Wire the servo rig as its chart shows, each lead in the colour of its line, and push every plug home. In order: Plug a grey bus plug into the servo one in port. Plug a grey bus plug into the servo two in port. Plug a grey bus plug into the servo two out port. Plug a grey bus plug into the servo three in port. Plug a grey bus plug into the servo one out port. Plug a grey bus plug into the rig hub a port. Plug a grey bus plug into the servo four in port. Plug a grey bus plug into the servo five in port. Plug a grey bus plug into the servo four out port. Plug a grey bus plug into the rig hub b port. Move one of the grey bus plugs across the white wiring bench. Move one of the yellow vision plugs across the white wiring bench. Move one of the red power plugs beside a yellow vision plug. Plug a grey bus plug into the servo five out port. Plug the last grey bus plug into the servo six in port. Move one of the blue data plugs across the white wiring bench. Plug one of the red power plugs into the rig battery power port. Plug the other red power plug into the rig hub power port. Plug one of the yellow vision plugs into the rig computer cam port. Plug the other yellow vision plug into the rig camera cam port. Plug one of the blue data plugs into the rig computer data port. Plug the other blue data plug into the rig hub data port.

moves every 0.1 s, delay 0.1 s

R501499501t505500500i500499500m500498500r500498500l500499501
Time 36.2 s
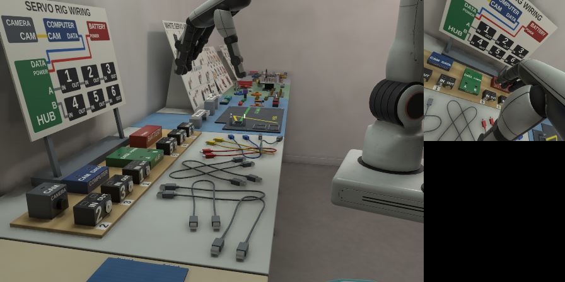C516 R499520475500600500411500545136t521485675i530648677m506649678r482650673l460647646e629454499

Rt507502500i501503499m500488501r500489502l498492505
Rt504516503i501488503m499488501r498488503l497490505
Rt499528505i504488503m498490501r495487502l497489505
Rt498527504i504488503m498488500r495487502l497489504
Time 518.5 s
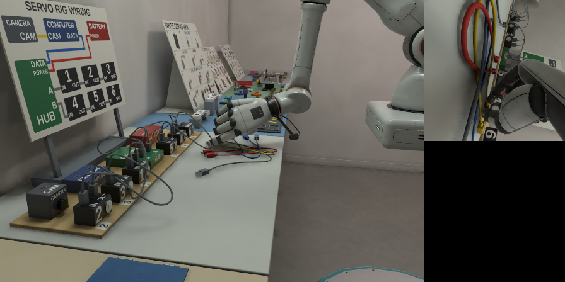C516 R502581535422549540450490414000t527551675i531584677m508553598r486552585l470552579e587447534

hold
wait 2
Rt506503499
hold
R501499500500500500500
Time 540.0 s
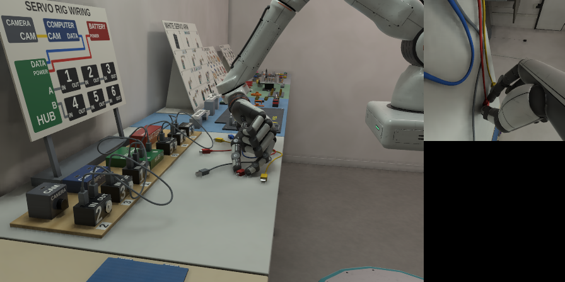C516 R521580472459556427587500451000t531555675i531587678m508553598r486552585l470552579e577457525

Rt500490502
Rt500490502i499502500
Rt500491502i499501500
Rt500494501i499499500
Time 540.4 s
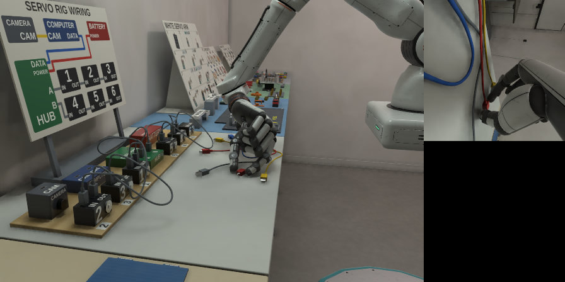C516 R521580472459556427587500451006t530544677i530589678m508553598r486552585l470552579e577457525

Rt501498501
Rt501503500
Rt502507500
Rt502509499
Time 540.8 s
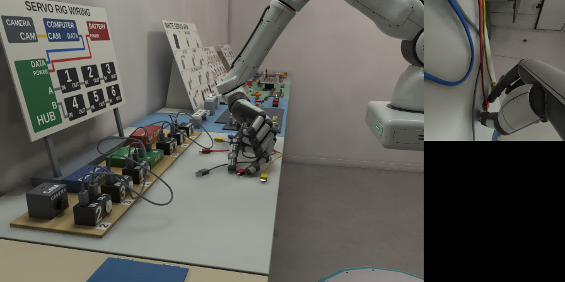C516 R521580472459556428587500451006t530543678i529588678m508553598r486552585l470552579e577457525

Rt502509498
Rt501503499
Rt501498499
Rt501498499
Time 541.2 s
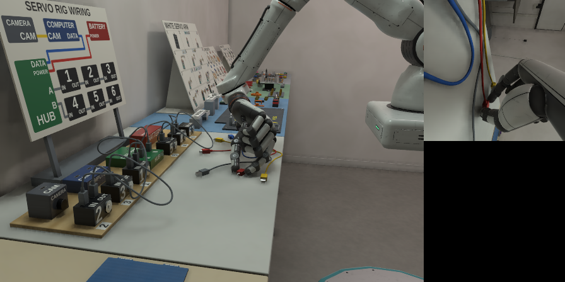C516 R521580472459556427587500451000t531550677i529588678m508553598r486552585l470552579e577457525

R501497501t501497500
R501489501t500494501
R501480500t499495501
R501475500t498498501
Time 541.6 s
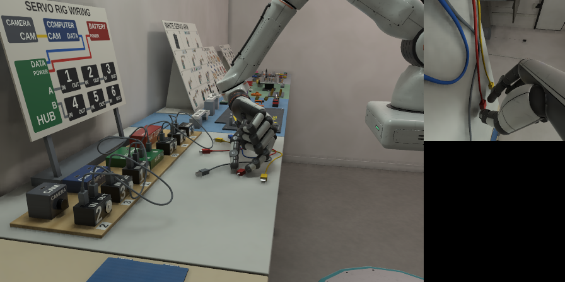C516 R521577472459556428587500451004t531545677i529588678m508553598r486552585l470552579e578455525

R501474500
R501478500500499500500t499502500
R501485500
R501492500
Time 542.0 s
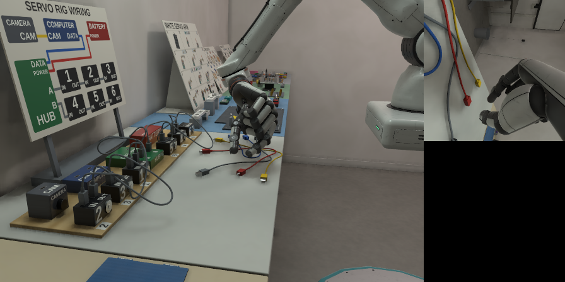C516 R521567472460556428587500451004t530545677i529588678m508553598r486552585l470552579e584448524

hold
hold
R501498501
R501488502499502500500
R501479504498505500500
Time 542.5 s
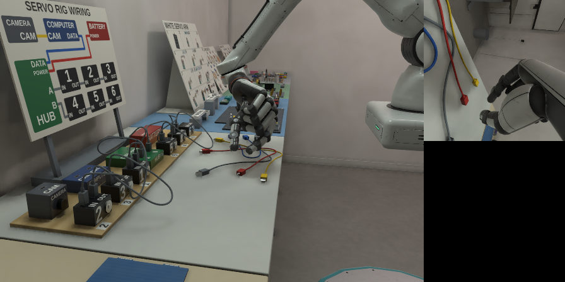C516 R521564472459556428587500450004t530545677i529588678m508553598r486552585l470552579e585447524

R501483508495509499500
R501492511493513497500
R501497513492516497500
R502498513492517497500
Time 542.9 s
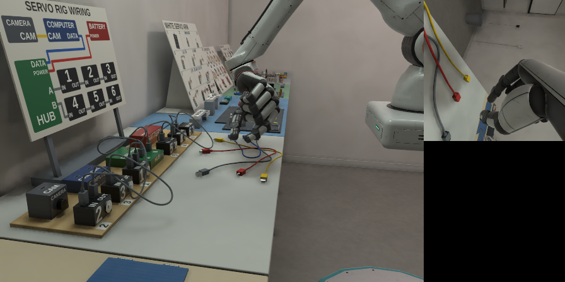C516 R520560476450552431578493438004t530545677i529588678m508553598r486552585l470552579e588444527

R503499513492517498500
R502498513493517498500
R501498513494517498500
R502498512495517498500
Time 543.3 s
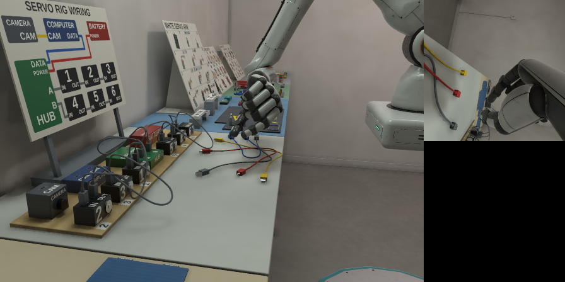C516 R519559483433547443556481419004t530545677i529588678m508553598r486552585l470552579e592441532

R502498513495517498500
R502497513495518498500
R501497514496519498500
R501497514497518499500
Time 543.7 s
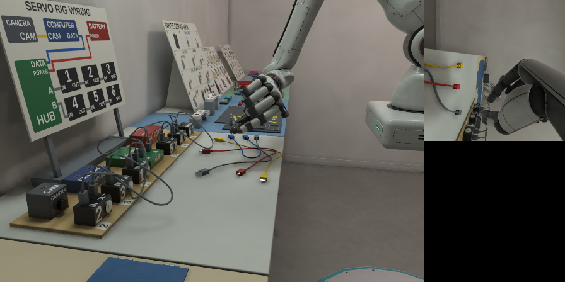C516 R519558489423547457534474410004t530545677i529588678m508553598r486552585l470552579e595439533

R501497515498518499500
R501497515498518499500
R500497515499518500500
R499497515500518500500
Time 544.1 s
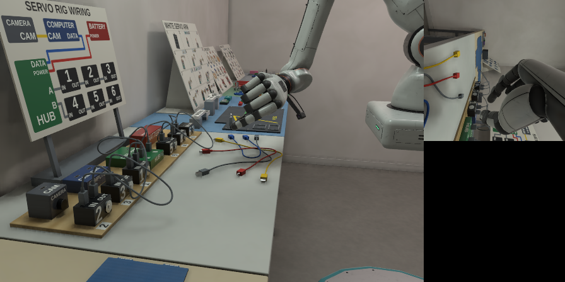C516 R518557497414547481505470405004t530545677i529588678m508553598r486552585l470552579e601434532

R496497514501516500500
R493497513502514501500
R486498516502515502500
R480498519503517502500
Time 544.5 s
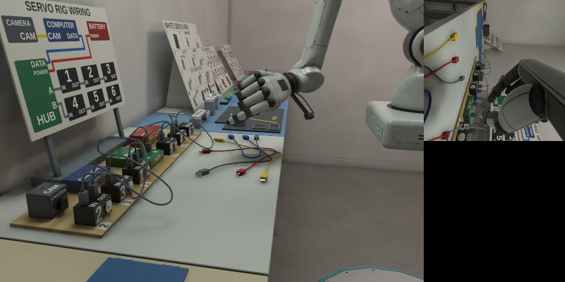C516 R513556505412547503482472406003t530545677i529588678m508553598r486552585l470552579e603432529

R480499520503518501500
R483500521503519501500
R487500523503519501500
R490500523503519500500
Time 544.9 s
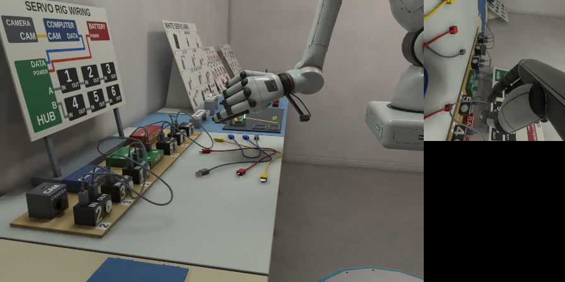C516 R505557516416546529457475413003t530545677i529588678m508553598r486552585l470552579e602432524

R494500523503519499500
R498500524503519499500
R502500524503519499500
R505500524502519498500
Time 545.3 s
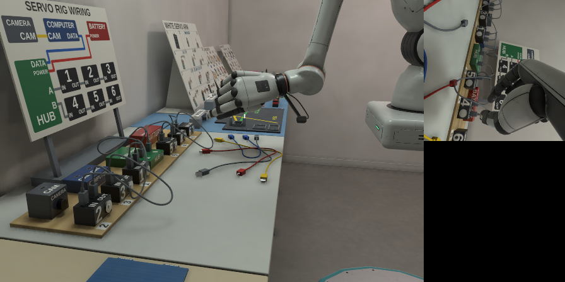C516 R504557528429546553434479428003t530545677i529588678m508553598r486552585l470552579e602432519

R508500523501519497500
R511500522501518497500
R515502519501518497500
R518504516500519496500
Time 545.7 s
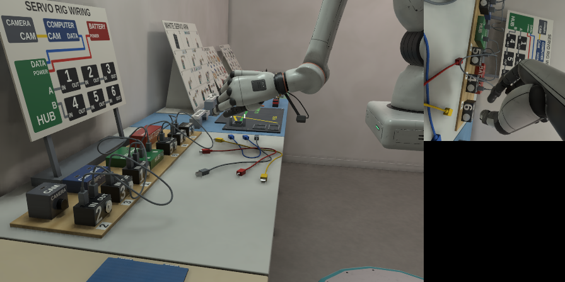C516 R510558539448549570416484449003t530545677i529588678m508553598r486552585l470552579e604430515

R522507512499519495500
R525509509498518494500
R529511507498517493500
R530511505497517493500
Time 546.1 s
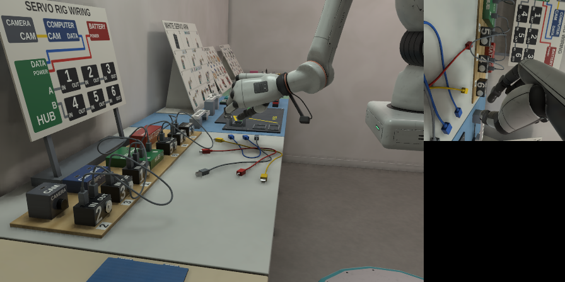C516 R522563545473555579404491474003t530545677i529588678m508553598r486552585l470552579e606429510

R531511504496517493500
R529509504496515494500
R523507503497512495500
R516505502498509496500
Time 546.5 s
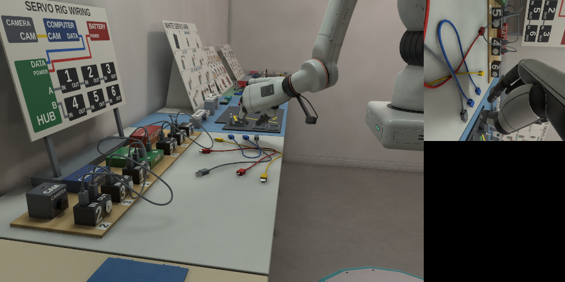C516 R536568547496561579400498496003t530545677i529588678m508553598r486552585l470552579e608429508

R507502501499505498500
R502500500
hold
hold
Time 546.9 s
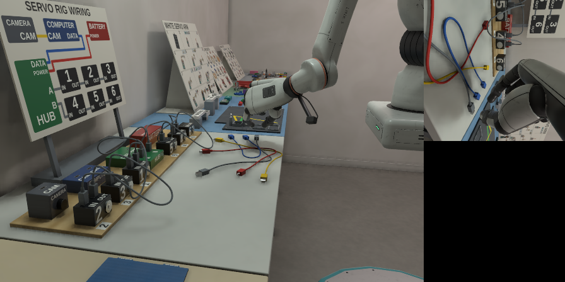C516 R538569547500562579400500500003t530545677i529588678m508553598r486552585l470552579e608429507

hold
hold
R501506504504501500500
R501514507508501500500
R502520507509501500500
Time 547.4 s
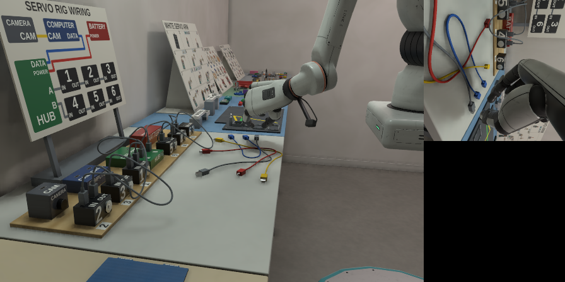C516 R538571548501557582400500501003t530545677i529588678m508553598r486552585l470552579e602432505

R502521507509501500500
R501518504
R502515502502500500500
R502508501
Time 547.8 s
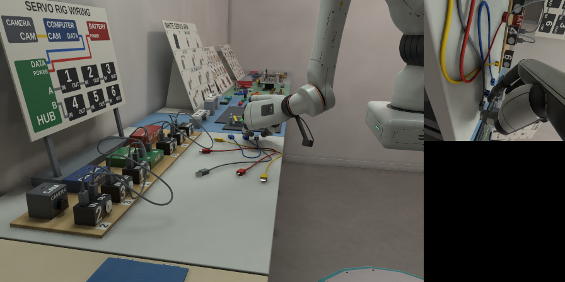C516 R538579550502550587400500502003t530545677i528586678m508553598r486552585l470552579e591441502

Ri501501500
R502504501
hold
hold
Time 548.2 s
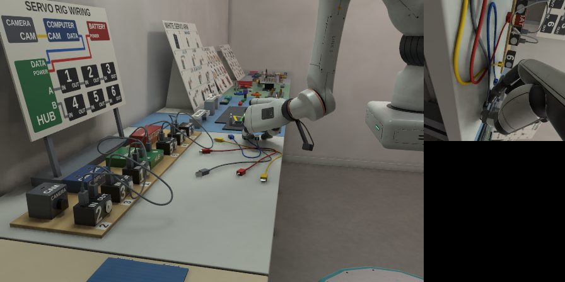C516 R539580550502550587400500502003t530546677i529587678m508553598r486552585l470552579e590442502

R501500501
hold
R500501500
R500502500
R501502500
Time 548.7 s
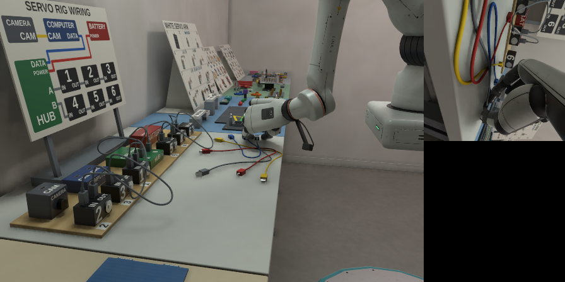C516 R538581550502550587400500502003t529545677i529587678m508553598r486552585l470552579e590443501

R501499501
Rt501501500
hold
hold
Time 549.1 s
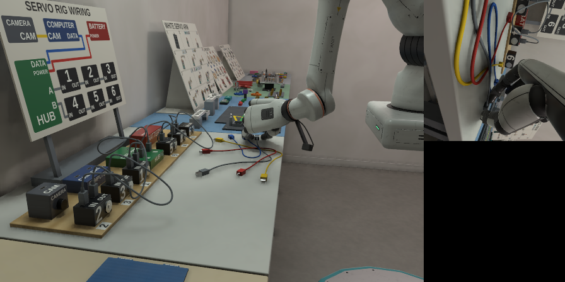C516 R538581550502550587400500502003t529546677i529587678m508553598r486552585l470552579e590443502

Rt501501500
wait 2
R501499501t501501499
Rt501500499
Rt501499499
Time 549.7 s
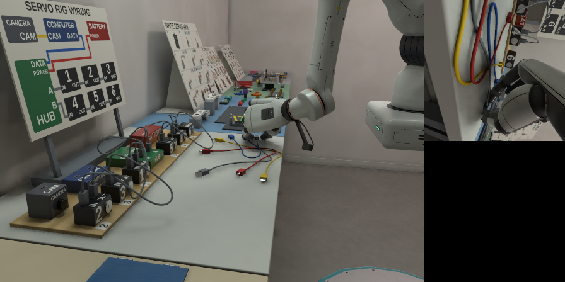C516 R538581551502550587400500502002t529547676i529587678m508553598r486552585l470552579e590442502

R501500501t500499500
Rt500499501
Rt501500501
Rt501501501
hold
Rt501500501
R501499502
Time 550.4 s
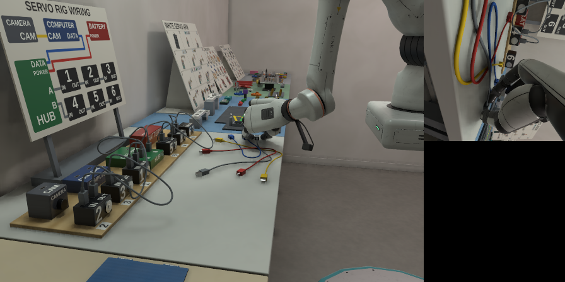C516 R538581551502550587400500502002t529547678i529587678m508553598r486552585l470552579e590443502

R501499503t501498500
Rt501497499
Rt501498499
Rt501498499
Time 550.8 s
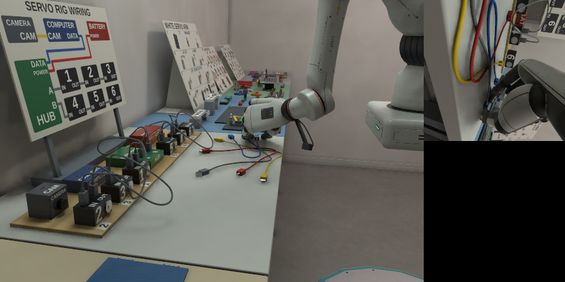C516 R538580551502550587400500502004t529544677i529587678m508553598r486552585l470552579e590442502

Rt501500499
Rt500499500i501498500
Rt501498501i501495499
Rt500502501
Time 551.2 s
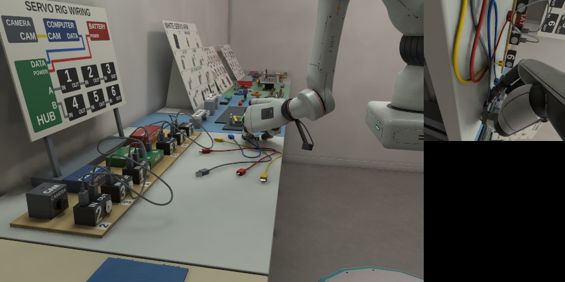C516 R538580551502550587400500502004t530543677i530585678m508553598r486552585l470552579e590442502

R501500501t500511497i500498500
Rt501502499i500495498
Rt501504500i500495498
Rt501508498
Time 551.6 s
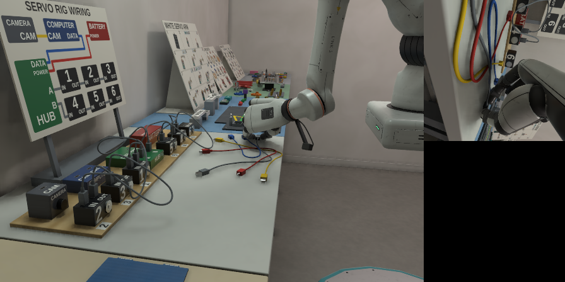C516 R538581551502550587400500502000t529546676i531581676m508553598r486552585l470552579e590442502

Rt501511498i500498500
Rt502510497i500497499
Rt502508498
Ri500495498
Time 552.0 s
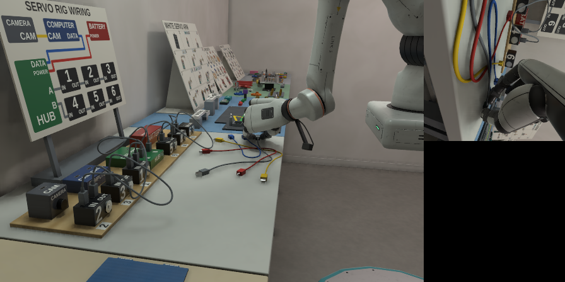C516 R539580551502550587400500502000t530549676i531582677m508553598r486552585l470552579e590442502

hold
hold
R501486500
R501473500
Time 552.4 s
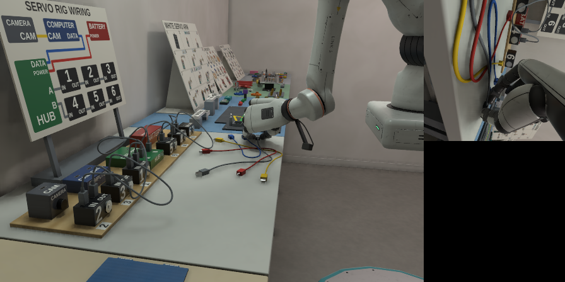C516 R538578551502550587400500502000t530549676i531582677m508553598r486552585l470552579e592441503

R500467501500499500500
R498470501t500507498
R491479501499496501500
R483488500498492502500
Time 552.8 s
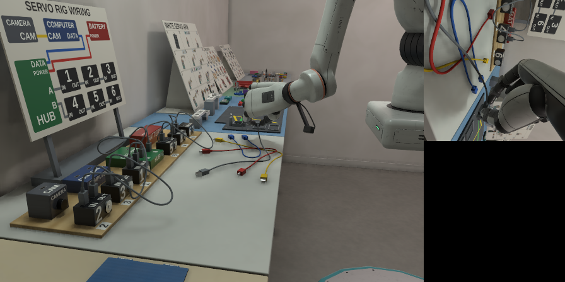C516 R536566551498550586400500498000t530550676i531582677m508553598r486552585l470552579e603432506

R473493501497488503500
R465493500497485503500
R461494500497484503500
R459493500497482503500
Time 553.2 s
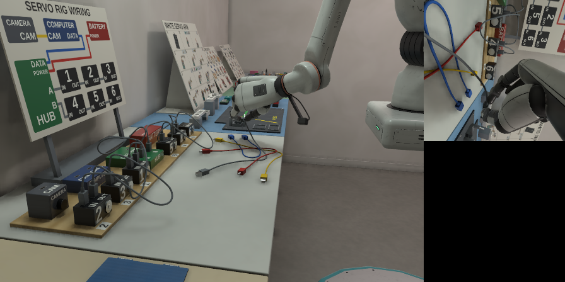C516 R521564550480553582402496479000t530550676i531582677m508553598r486552585l470552579e604431511

R459494501497482502500
R459493501498482501500
R459494500500481501500
R460494500501481500500
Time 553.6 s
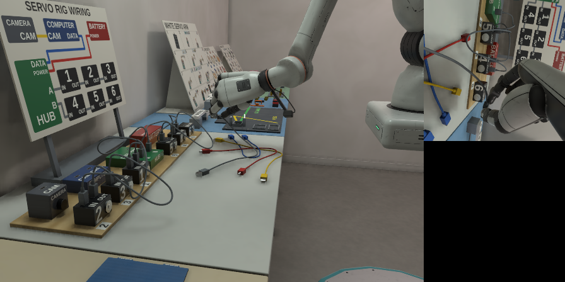C516 R503561550461553575410495457000t530550676i531582677m508553598r486552585l470552579e603431517

R462495500502482500500
R465495500502484500500
R473498501502487500500
R481500501502490500500
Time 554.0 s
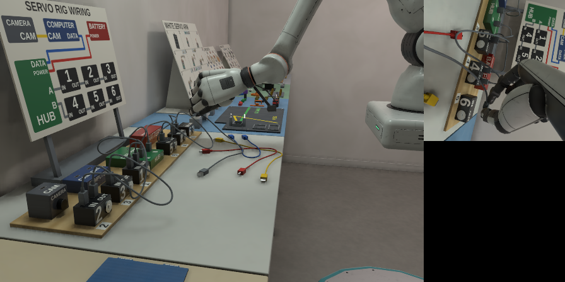C516 R485559549444550565424499435000t530550676i531582677m508553598r486552585l470552579e598435523

R487511503501494500500
R490520504500497500500
R494524503
R499520502
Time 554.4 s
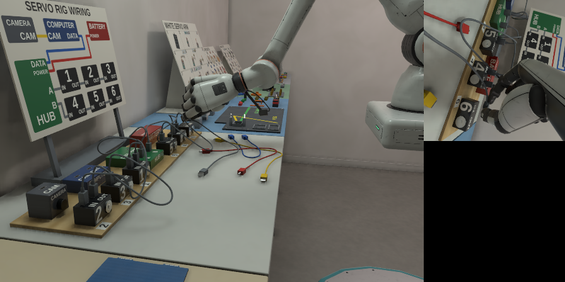C516 R480566550440550563428501431000t530550676i531582677m508553598r486552585l470552579e594439525

R501513501
R501507500
Rt502507498
R501503500t504507498
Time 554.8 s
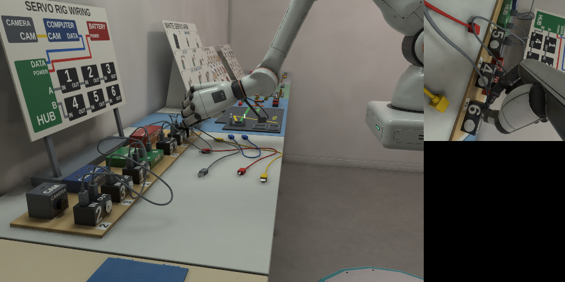C516 R480570550440550563428500431000t528549676i531582676m508553598r486552585l470552579e589443526

Rt505507498
Rt506507498
R501503501t507507498
R501504501t507507498
R501505500
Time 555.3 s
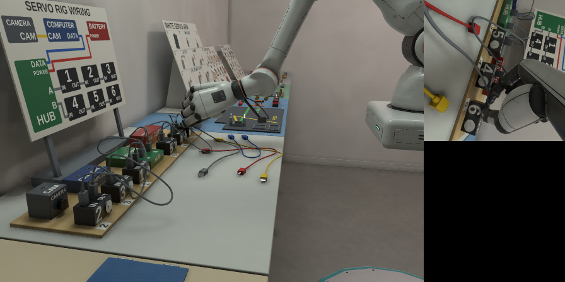C516 R480570550440550563428500431000t530549676i531582676m508553598r486552585l470552579e589443526

R501505500t503508498
Rt502508498
R501505501
Rt503508498
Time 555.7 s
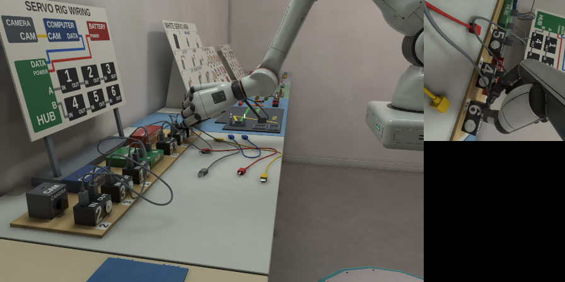C516 R480570550440550563428500431000t529549676i531582676m508553598r486552585l470552579e589443526

Rt504508498
R500500500500500500500t505508498
Rt506508498
R501500500
